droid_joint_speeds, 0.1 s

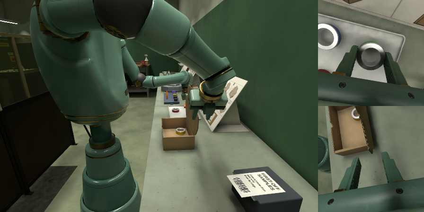R joints 88 49 -114 93 139 -53 -56, 448 -178 184, -5 59 -81, 100 3 -4, 40. L joints 22 17 -15 83 50 -105 46, 491 277 49, 21 1 -98, 3 -100 -1, 48. Torso joints 481. Base. Camera 314 -765 419, -3 95 -31, 100 2 -3

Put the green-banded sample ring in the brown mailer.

[0.00, -0.01, 0.00, -0.01, 0.00, 0.00, 0.00, 0.64, -0.60, -0.16, 0.09, 1.21, 0.24, -0.96, 0.74, 0.66, 0.000, 0.000, 0.000, 0.00]
